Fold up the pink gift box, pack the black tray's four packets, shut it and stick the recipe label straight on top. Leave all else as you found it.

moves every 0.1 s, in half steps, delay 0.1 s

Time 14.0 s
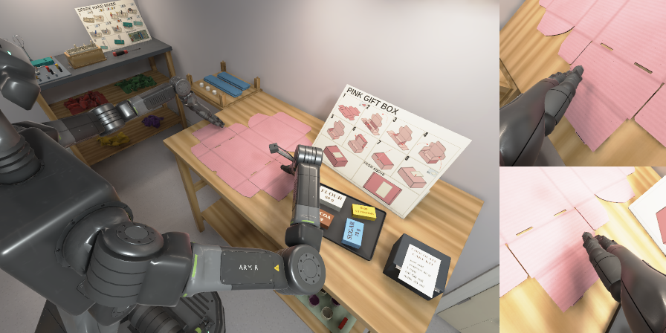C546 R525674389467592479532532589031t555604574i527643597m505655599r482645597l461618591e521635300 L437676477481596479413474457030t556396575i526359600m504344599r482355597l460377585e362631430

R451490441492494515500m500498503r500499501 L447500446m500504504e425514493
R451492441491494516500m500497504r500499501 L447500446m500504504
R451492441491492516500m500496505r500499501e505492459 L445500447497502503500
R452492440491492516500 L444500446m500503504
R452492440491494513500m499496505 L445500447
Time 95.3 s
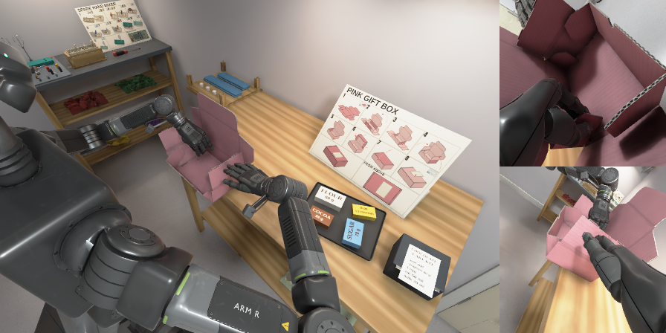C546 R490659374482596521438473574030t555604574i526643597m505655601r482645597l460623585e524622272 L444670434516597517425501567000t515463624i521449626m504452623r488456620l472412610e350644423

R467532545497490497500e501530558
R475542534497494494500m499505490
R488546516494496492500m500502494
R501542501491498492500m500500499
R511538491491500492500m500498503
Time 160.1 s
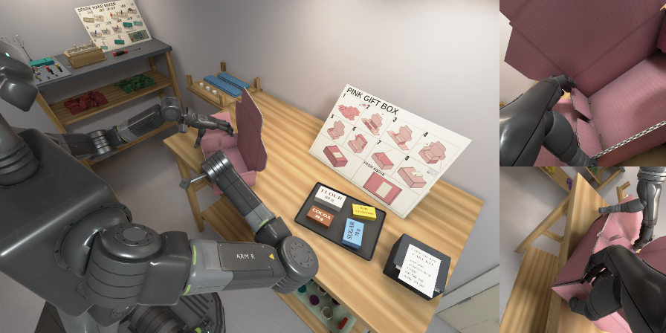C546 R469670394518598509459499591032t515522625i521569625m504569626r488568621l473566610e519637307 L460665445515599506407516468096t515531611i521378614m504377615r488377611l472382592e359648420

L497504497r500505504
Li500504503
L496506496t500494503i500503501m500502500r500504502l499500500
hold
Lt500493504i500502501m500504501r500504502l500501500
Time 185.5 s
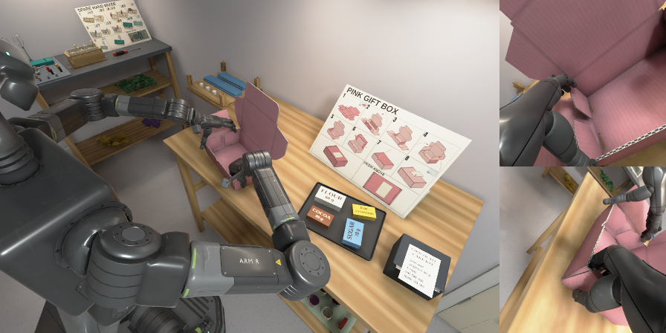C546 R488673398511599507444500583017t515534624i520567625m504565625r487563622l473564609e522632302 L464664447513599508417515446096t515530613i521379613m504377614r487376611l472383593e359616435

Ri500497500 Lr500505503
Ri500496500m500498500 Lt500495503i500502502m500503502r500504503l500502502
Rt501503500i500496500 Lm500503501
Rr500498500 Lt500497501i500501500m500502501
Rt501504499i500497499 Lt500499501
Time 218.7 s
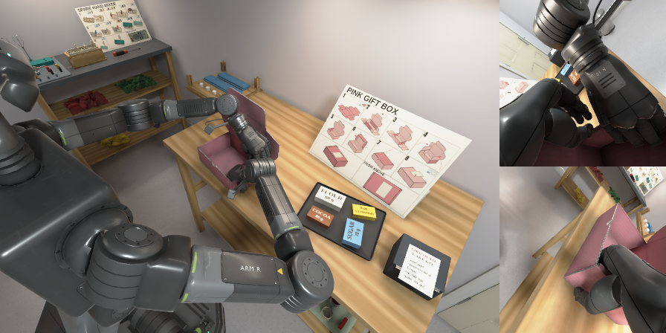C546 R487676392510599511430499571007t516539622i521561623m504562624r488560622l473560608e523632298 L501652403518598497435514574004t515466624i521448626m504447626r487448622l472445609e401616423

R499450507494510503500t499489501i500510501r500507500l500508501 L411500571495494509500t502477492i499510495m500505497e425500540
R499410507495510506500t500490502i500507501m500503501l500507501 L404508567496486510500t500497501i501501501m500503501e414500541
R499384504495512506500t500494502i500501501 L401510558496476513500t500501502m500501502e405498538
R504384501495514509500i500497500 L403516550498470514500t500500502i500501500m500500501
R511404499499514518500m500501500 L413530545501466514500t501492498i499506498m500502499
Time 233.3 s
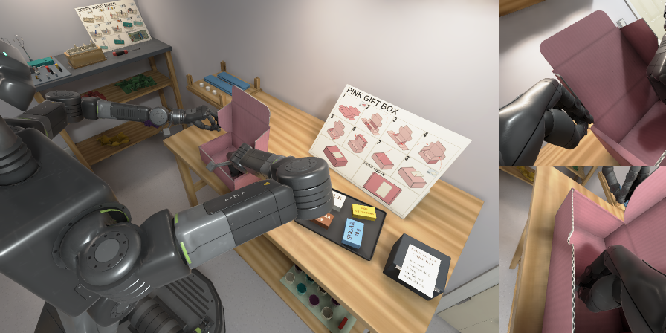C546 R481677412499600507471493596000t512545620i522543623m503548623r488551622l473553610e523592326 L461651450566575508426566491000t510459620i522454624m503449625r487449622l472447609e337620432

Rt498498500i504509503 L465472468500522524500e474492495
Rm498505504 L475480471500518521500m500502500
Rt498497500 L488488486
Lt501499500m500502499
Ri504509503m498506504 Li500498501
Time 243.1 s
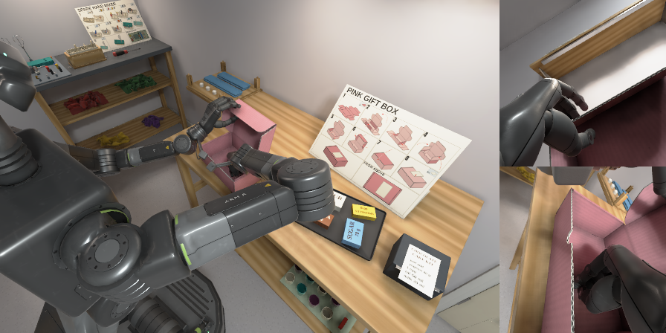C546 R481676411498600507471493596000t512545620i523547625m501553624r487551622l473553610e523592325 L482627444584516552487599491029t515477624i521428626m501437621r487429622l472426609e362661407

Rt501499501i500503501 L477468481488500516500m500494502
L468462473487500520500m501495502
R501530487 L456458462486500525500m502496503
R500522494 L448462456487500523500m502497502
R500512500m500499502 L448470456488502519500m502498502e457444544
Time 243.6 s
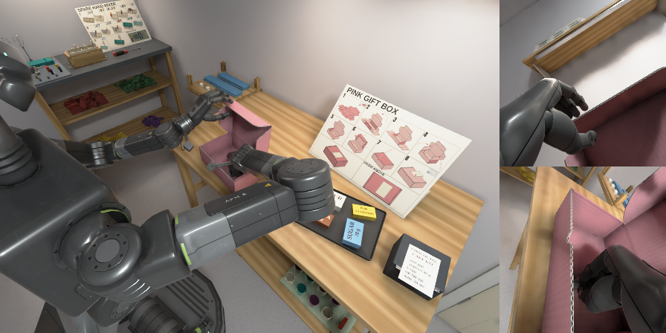C546 R481676411498600507471493596000t512545620i523548625m502552624r487551622l473553610e523592326 L473619437579535550471594481034t515478625i521428626m502430624r487428622l472426609e353650418

R500510500494500500500m500500502 L466482472492502512500
R500510497 Lm501500500
Rt501500500i500501500
hold
hold
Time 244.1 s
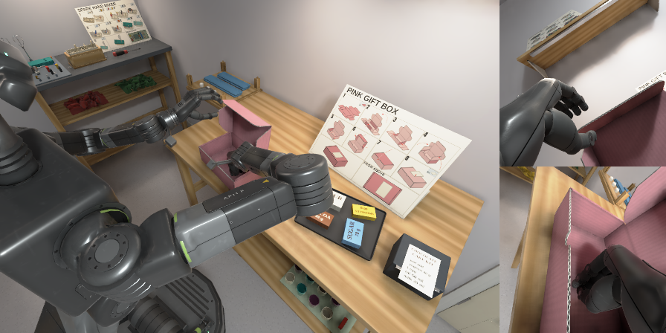C546 R481676412498600505471494596000t512544621i523549625m502550625r488551622l473553610e522591327 L468616432577542548464591477034t515478625i521428626m504429625r487428622l472426609e350646421

hold
Rm500501501
Ri500499500 L497500500
Rt500501500
Ri499499500
L499498499
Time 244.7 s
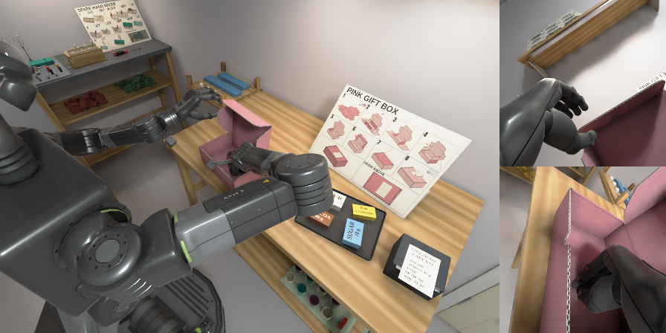C546 R481676412498600505471495596000t512544621i523549625m502550624r488551622l473553610e522591327 L467616432577542548464591477034t515478625i521428626m504429625r487428622l472426609e349646421

Rt500501500
hold
R501496496t500498501i500503501m500504502r500503501l499503501 L481496512493502510500
R504468498t500483503i502517504m499517504r499514502l497516503 L446492535481508526500
R504432493t500467502i501531502m498532503r500529501l498528501e499444486 L418488555472510539500
R496398478500504500500t500466501i500532500m499533500r500531499l502526499e503426467 L408486559469512542500e387344538
R488392462499510499500t501477499m502520498r501520498l502519497e504430455 L413488556468512541500e400352517
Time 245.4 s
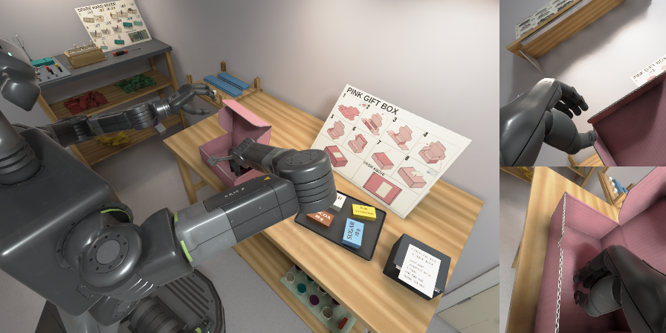C546 R482668411498600504472495596037t512521624i524572629m501574628r487572624l470575612e523582323 L456616440569562537447579468034t515478625i521428626m504429625r487428622l472426609e333624429

R481406456497520500500i498511498m500508498l502509498e502446459 L422492556469510540500
R480426454494528500500t501497500m502502499r500504499l501506498 L432496560468508538500
R486448450493540499500t501500501l500503499 L441500573466506540500
R497468441493552499500r500502500 L449506586465506541500
R528484422494556500500i500500499m501500499e510488447 L452510591464506543500
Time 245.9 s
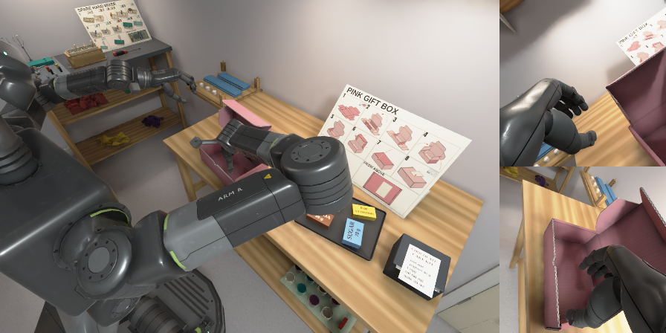C546 R478649400500600501495499600068t514505624i522588626m503588626r487588621l473590609e524572314 L437616456545588513423546455034t515478625i521428626m504429625r487428622l472426609e321602429

R565494408497554500500t501500500 L454512588464506543500
R595502411497548500500i499500499 L467506560474504531500
R611508428497540500500t501500500 L487502523488502516500
R621512462499528499500e513542420
R629514493499520499500
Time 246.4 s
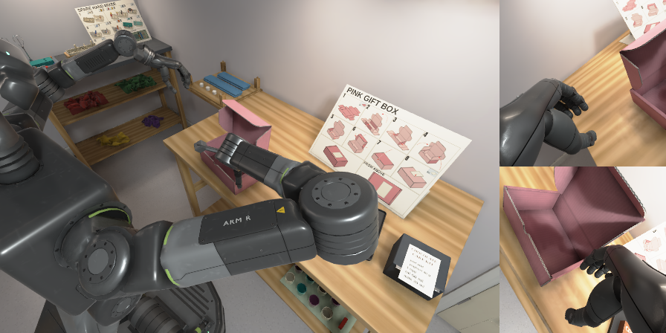C546 R497648381499600499536501593067t515505624i521588625m504588625r488588622l472590609e528577291 L429619470522597491414515452034t515478625i521428626m504429625r487428622l472426609e329599433

R636516511500514500500
R639516516500512500500
R639516516500512500500
R638516515500512497500e506528505
R637516514501512499500e505526515
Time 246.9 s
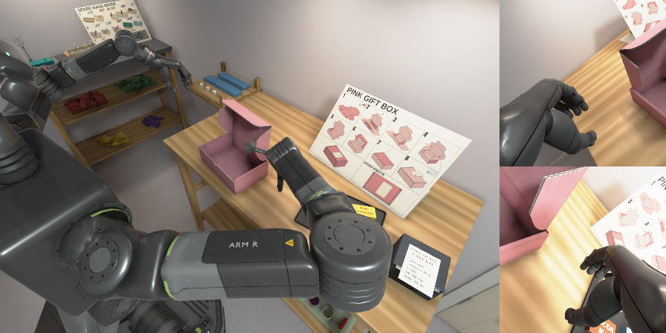C546 R532653384499600499547502588067t515506624i521588625m504588625r488588622l472590609e529583287 L429619470522597492414515451034t515478625i521428626m504429625r487428622l472426609e329599433

R636518511501512499500e504518525
R630530500501510499500 L499498499
R621544483
R581540477
R538518486
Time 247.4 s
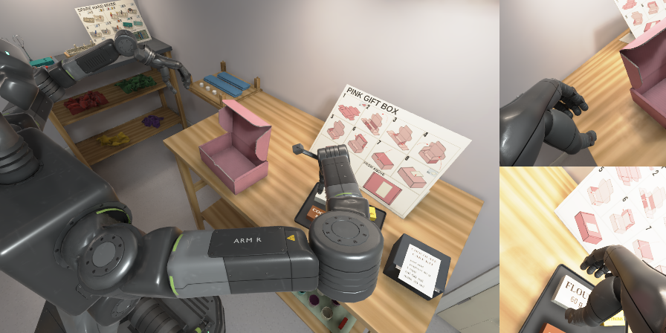C546 R564661384499600499553502585067t515506624i521588625m504588625r488588622l472590609e530590291 L429619470522597492414515451034t515478625i521428626m504429625r487428622l472426609e329598433

hold
hold
hold
hold
hold
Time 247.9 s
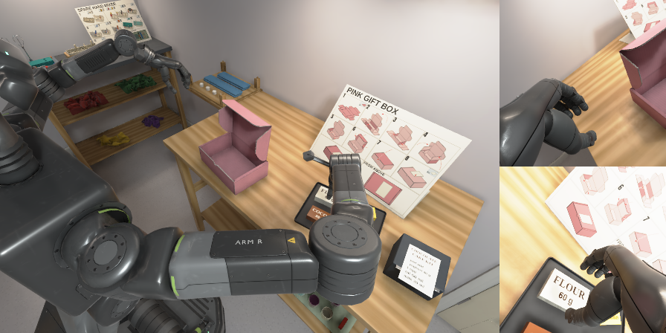C546 R566662383500600499553501585067t515506624i521588625m504588625r488588622l472590609e530590291 L429619470522597492414515451034t515478625i521428626m504429625r487428622l472426609e329598433

R497498497
hold
hold
hold
R497516497
R496534496501502499500
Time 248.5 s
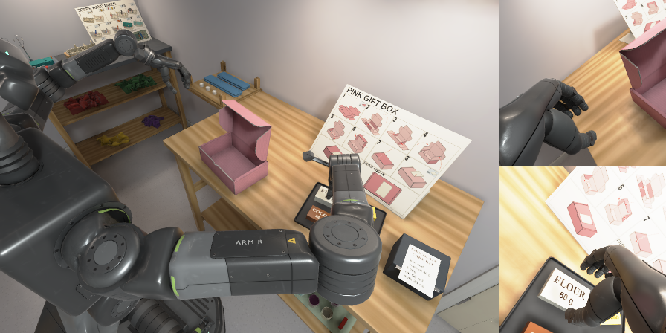C546 R566662383500600499553501585067t515506624i521588625m504588625r488588622l472590609e530590291 L429619470522597492414515451034t515478625i521428626m504429625r487428622l472426609e329598433

R494544497
R496540499
R499538499e501510514
R499534499
R497520500
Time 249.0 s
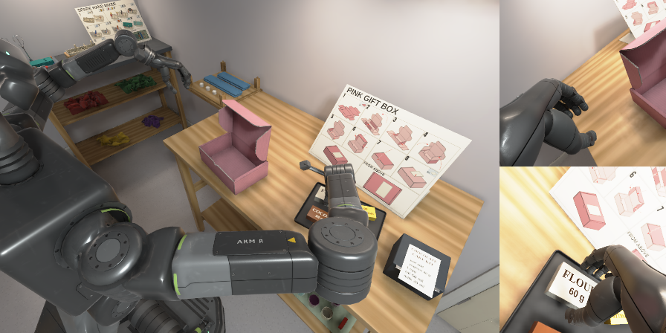C546 R565673382500600500554500584067t515506624i521588625m504588625r488588622l472590609e531594293 L429619470522597492414515451034t515478625i521428626m504429625r487428622l472426609e329599433

hold
hold
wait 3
R501498499
hold
hold
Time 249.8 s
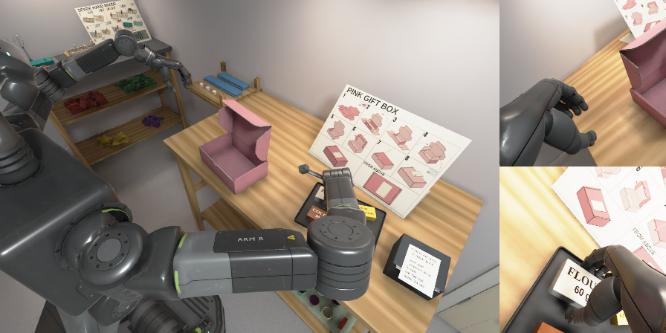C546 R566675382500600500554500584067t515506624i521588625m504588625r488588622l472590609e531594294 L429619470522597492414515451034t515478625i521428626m504429625r487428622l472426609e329599433

hold
Rt500507500i500493500m500494500r500494500l500494500
Rt500512500i500489500m500489500r500489500
Rt500505500i500498500m500499500r500494500l500495500
Rt500509500i500496500m500499500r500495500l500495500
Rt501515499i500494500m500499500r500498500
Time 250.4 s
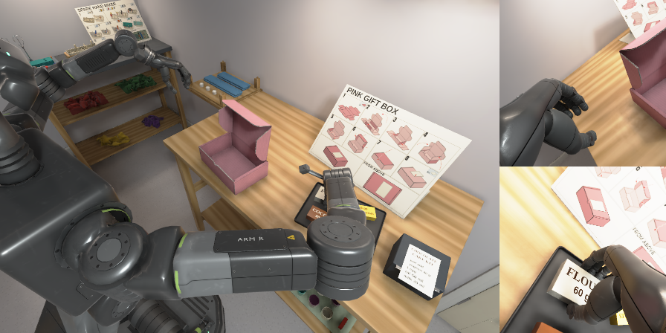C546 R566675383500600500554500584055t515513624i521581625m504583625r488581622l472582609e531594294 L429619470522597492414515451034t515478625i521428626m504429625r487428622l472426609e329599433

Rt501517498i500492499m500496499
R499482499t501518497i500490499m500495499r500497499
R499454499i500489499m500494499l500497500
R485428505t500517497
R462418514
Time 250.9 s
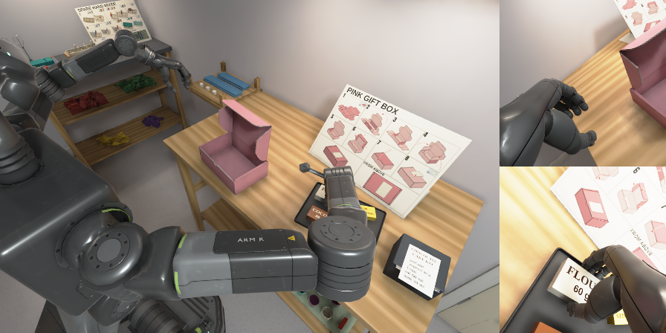C546 R566670383500600500554500584051t516515624i521581625m504581625r487580621l472578609e531592291 L429619470522597492414515451034t515478625i521428626m504429625r487428622l472426609e329599433

R432422521500502500500m500496499e497460494
R408432521500506500500
R386450509500510500500
R372470494500516500500
R366480483500518500500
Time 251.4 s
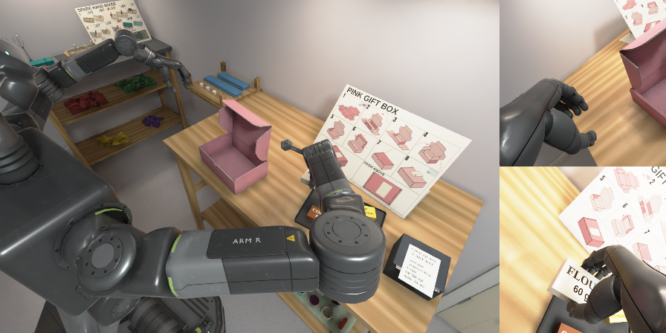C546 R545654386501600500558499581051t516515624i521580625m504581625r487580621l472578609e530585289 L429619470522597492414515451034t515478625i521428626m504429625r487428622l472426609e329598433

R363484481499520501500e498482514
R365484479499520501500t498517497e497478530
R362486479499520501500e494476551
R362484479499520501500e492476565
R363486481499520501500e486478587
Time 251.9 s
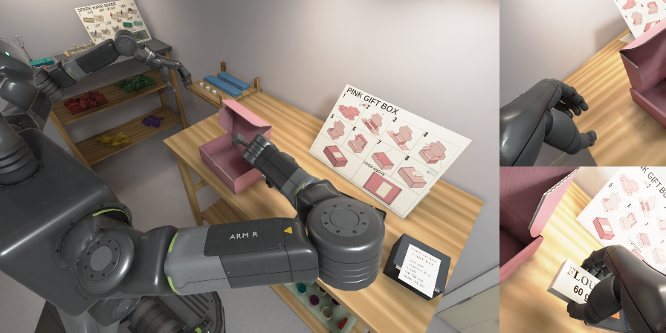C546 R511650382501600501571499570051t515514624i521580625m504581625r487580621l472578609e529580297 L429619470522597492414515451034t515478625i521428626m504429625r487428622l472426609e329599433

R373488503499516501500e475474610
R387494543
R402500581497504500500
R410502599e436496642
R411500606e427498631
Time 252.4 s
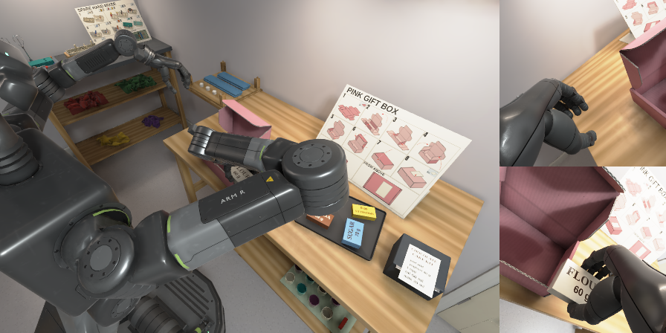C546 R483649391501600500578499563051t515514624i521580625m504580625r487580621l472578609e519576329 L429619470522597492414515451034t515478625i521428626m504429625r487428622l472426609e329599433

R413500604e426506614
R424500604e427514598
R444508603e430524582
R479514609e443528562
R521528611e457538547
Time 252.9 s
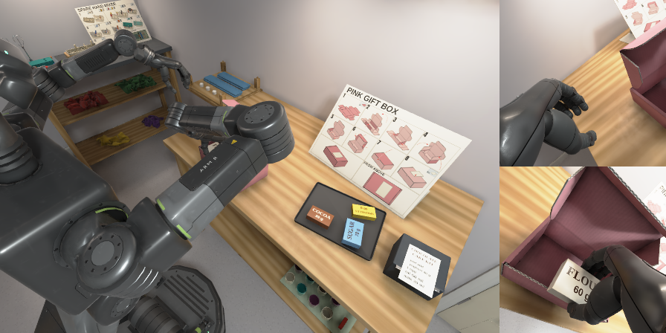C546 R465650418501600499578500563051t515514624i521580625m504580625r487580621l472578609e501580353 L428619470522597492414515451034t515478625i521428626m504429625r487428622l472426609e329599433

R539526590e476532527
R529514545e489518512
Re497506503
hold
R504496496503500500500
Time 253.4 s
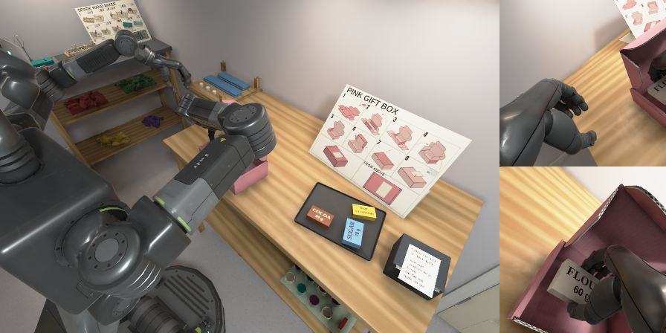C546 R469654433501600499578500563051t515514624i521580625m504580625r487580621l472578609e497584356 L429618470522597492414515451034t515478625i521428626m504429625r487428622l472426609e329598433

hold
R504506498
R504538501
R507570501
R507588501500502500500e491550513
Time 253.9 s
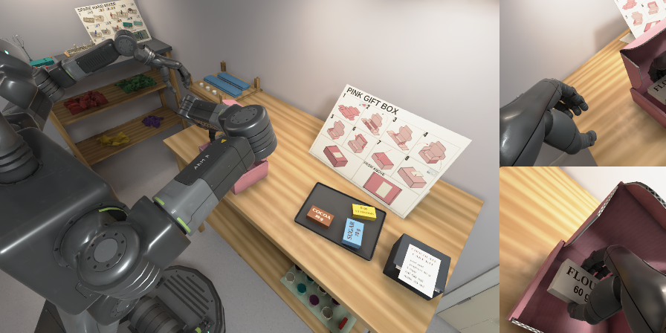C546 R470659433500600500578500563051t515514624i521580625m504580625r487580621l472578609e497588357 L429619470522597492414515451034t515478625i521428626m504429625r487428622l472426609e329598433

R510582501e489546512
R506558500e491536510
R501536499e493522505
R500516497
hold
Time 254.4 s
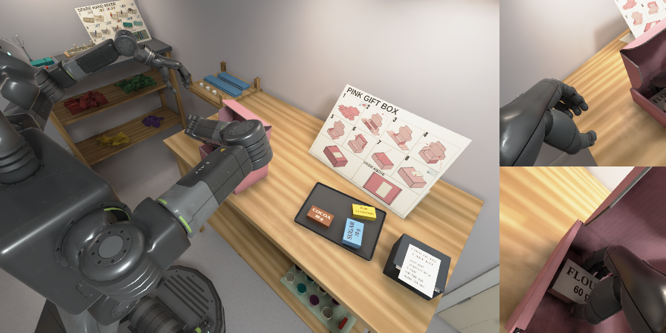C546 R471675434500600500578500562051t515514624i521580625m504580625r487580621l472578609e495596359 L429619470522597492414515451034t515478625i521428626m504429625r487428622l472426609e329598433

hold
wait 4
R501498496
hold
hold
R503498497
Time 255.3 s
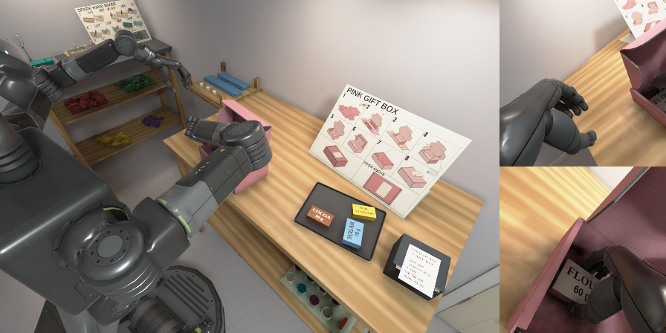C546 R472675434500600500578500562051t515514624i521580625m504580625r487580621l472578609e496596359 L429619470522597492414515451034t515478625i521428626m504429625r487428622l472426609e329598433

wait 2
R500500497t499509499i500495500m500498500r500499500l500499500
Rt500501500i500500501m500499500r500499500l500499500
Rt500499500i500501500m500501500r500501500l500501500
Rt500499500i500502500m500502500r500502500l500502500
Rt500499500m500503500r500503500l500503500
R500498497t500498500i500503500m500503500r500503500l500503500
Rt500492500i500506500m500506500r500506500l500511500
Rt500493500l501508500
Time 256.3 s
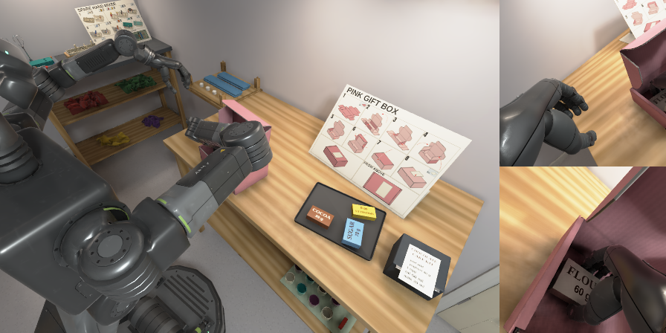C546 R472676433500600500578500562061t515509624i521585626m504585625r487585621l472585609e496596359 L429619470522597492414515451034t515478625i521428626m504429625r487428622l472426609e329598433

Rt500496500r500504500l501503500
Rl500501500
R500468497
R498416496
R489382482e515432484
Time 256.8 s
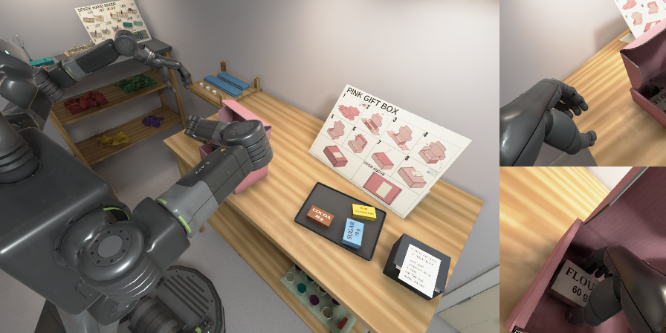C546 R471669433500600500578499562068t515505624i521588626m504588625r487589621l473590609e497592358 L429619470522597492414515451034t515478625i521428626m504429625r487428622l472426609e329598433

R475388456e516430479
R467418426e519438474
R466444401e524450468
R492466387
R539486381
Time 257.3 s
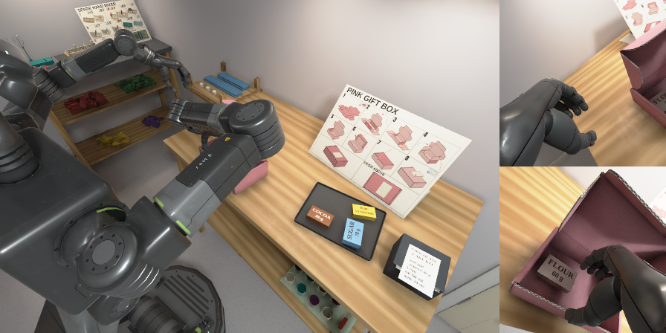C546 R465649415501600501578499562068t515505624i521588626m504589625r487589621l473590609e503578350 L429618470522597492414516451034t515478625i521428626m504429625r487428622l472426609e329598432

R577496383e581488403
R591498385e583492386
R588498386e574496378
R587496384e563498365
R593500401497496500500e556506356
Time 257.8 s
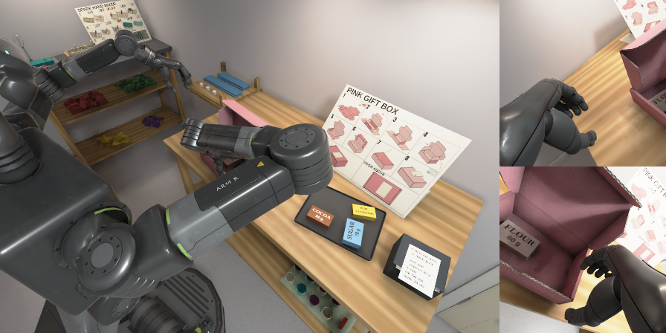C546 R486648387501600501578499562068t515505624i521588626m504589625r487589621l473590609e522576321 L429618470522597492414516451034t515478625i521428626m504429625r487428622l472426609e329598433

R608506426497490500500e546522349
R625508452500484500500e530524351
R636516467500480500500
R641514477500478500500
R639514478500478500500
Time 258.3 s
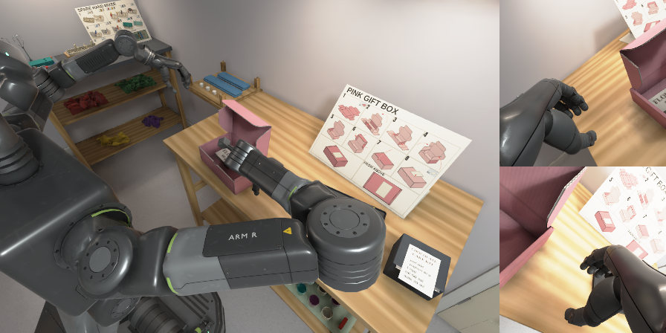C546 R516651375500600500569500572068t515505624i521588626m504589625r487589621l473590609e529583286 L429619470522597492414515451034t515478625i521428626m504429625r487428622l472426609e329599433

R638516477500478500500
R636516478501478499500
R630524467501482499500
R612540448501490499500
R582542445500496497500
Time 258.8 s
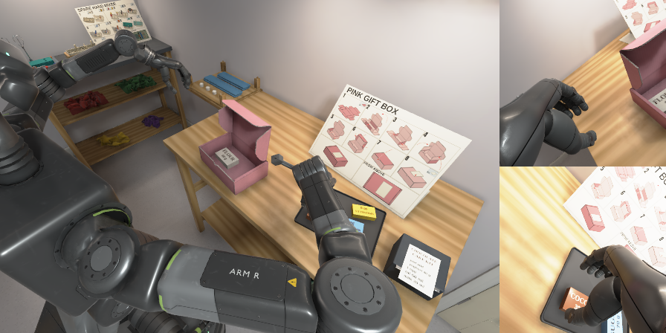C546 R549658368499600500557500582068t515505624i521588626m504589625r487589621l473590609e528590271 L429619470522597492414515451034t515478625i521428626m504429625r487428622l472426609e329599433

R540524466
hold
R497498500500500500500
hold
hold
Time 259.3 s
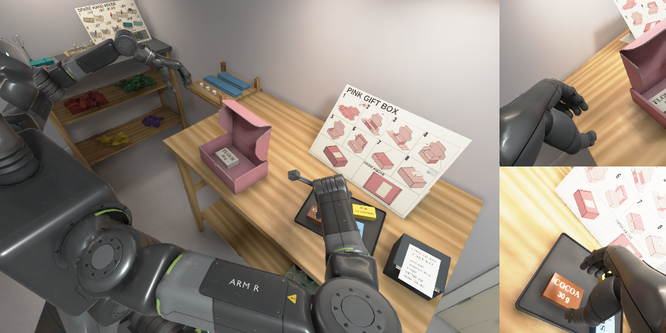C546 R555661364500600500556500583068t515505624i521588626m504589625r487589621l473590609e527592268 L429619470522597492414515451034t515478625i521428626m504429625r487428622l472426609e329599433

hold
hold
R496496502
hold
R496496502
hold
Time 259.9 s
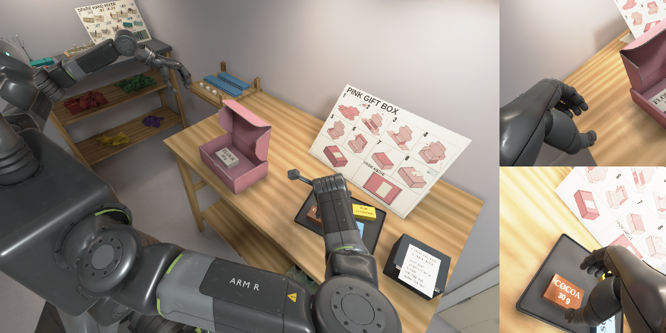C546 R554661364500600500557500582068t515505624i521588626m504589625r487589621l473590609e527591269 L429619470522597492414515451034t515478625i521428626m504429625r487428622l472426609e329599433

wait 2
R496510499t500504500i500496500m500495500r500496500l500497500
R494522497l500497500
R493530496l500498500
R494528497t500505500m500499500
R496532499t500501500l499505499
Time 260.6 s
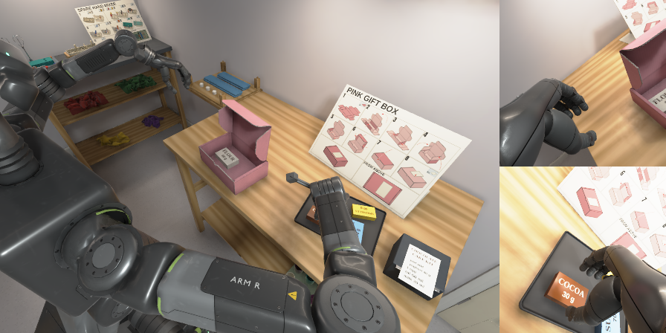C546 R553666364500600500556500583060t515509624i521584626m504584625r487585621l474583611e528593270 L429619470522597492414515451034t515478625i521428626m504429625r487428622l472426609e329599433

R499532499l499504499
R500534497l499503499
R499532499
R499522499l499502499
Rl499503499
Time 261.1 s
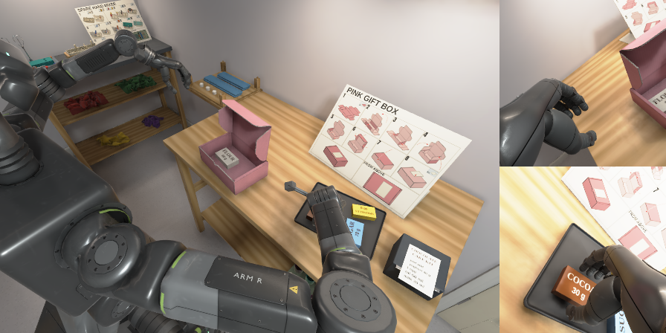C546 R553674364500600500556500583059t515510624i521584626m504584625r487585621l474584611e528595272 L429619470522597492414515451034t515478625i521428626m504429625r487428622l472426609e329599433

hold
hold
Rt500506500i500495500m500495500r500494500l499502498
Rt500511500i500490500m500489500r500489500l499496498
Ri500489500m500490500r500489500l499494499
Rt500504500i500498500m500499500r500495500l499494499
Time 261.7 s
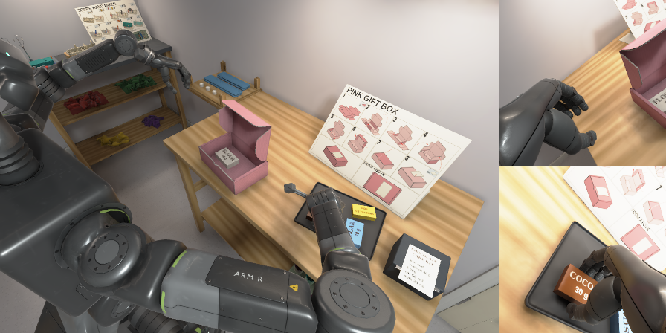C546 R553675364500600500557500583046t515517624i521577626m504577625r487577621l473581609e528595272 L429619470522597492414515451034t515478625i521428626m504429625r487428622l472426609e329599433

Rt500511498i500498499m500500499r501499500l500496500
Rt501518497i500495499m500498499r501499500
R499482499i500493499
R499456499t500517497i500490499m501494499l500498500
R488432508m501493499r500497499l500497500
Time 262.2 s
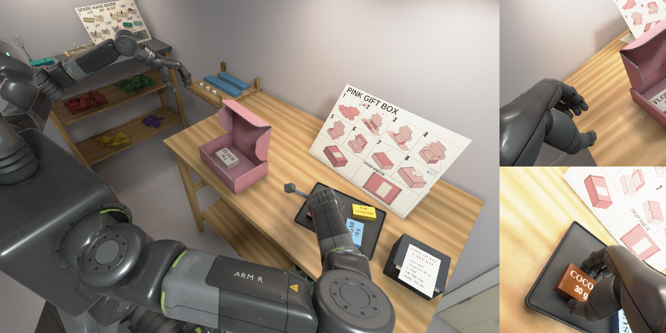C546 R553673364500600500557500582043t516519624i521577626m504577625r488577622l473576609e528594271 L429619470522597492414515451034t515478625i521428626m504429625r487428622l472426609e329599433

R468420523l500498500e500476500
R442424537500502500500e504472517
R418432545500506500500e504472531
R396448540500510500500e506476538
R380464531500516500500
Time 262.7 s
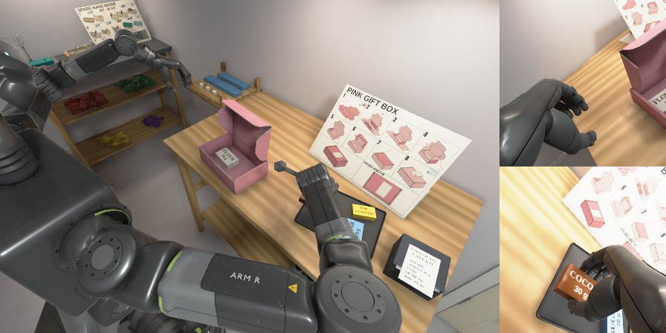C546 R541656371500600500559500581043t516519624i521577626m504576625r487576621l473573609e529588275 L429619470522597492414515451034t515478625i521428626m504429625r487428622l472426609e329599433

R371476523500520500500
R366480519500522500500
R368480520499522501500e502474599
R368482520499522501500e495466615
R374484531500518500500e483468634
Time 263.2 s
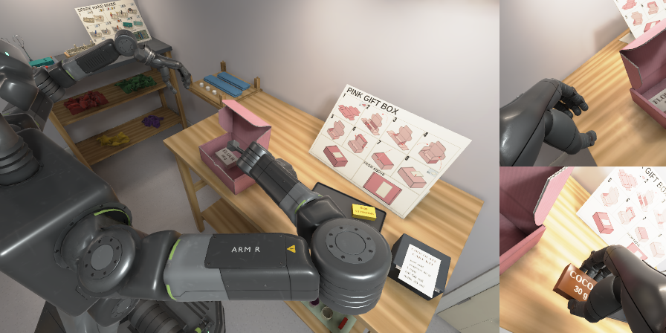C546 R509650377500600500572500569043t516519624i521577626m504576625r487576621l473573609e529583295 L429619470522597492414515451034t515478625i521428626m504429625r487428622l472426609e329599433

R383490548500514500500e470472646
R396494570499508501500
R406500588499504501500
R419500597t499517497r500498500
R435504598e440502607
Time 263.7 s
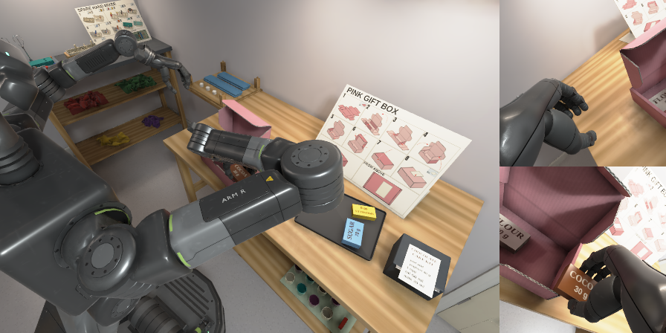C546 R482649393500600500578500563043t516519624i521577626m504576625r487576621l473573609e519579330 L429619470522597492414515451034t515478625i521428626m504429625r487428622l472426609e329599433

R477514593
R538526583
R565528559
R549516529
hold
